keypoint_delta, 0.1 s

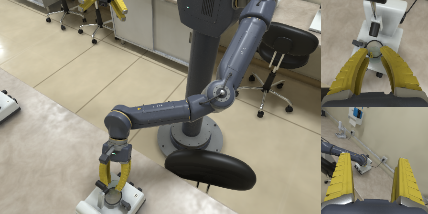R -194 408 774, 9 7 -99, -94 -32 -11, 110. L -166 824 342, -13 76 -63, -98 0 20, 31. Camera 1711, 0 76 65, 100 0 0

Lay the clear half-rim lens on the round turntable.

R500500500500500500500500500 L499510484503500499494500500
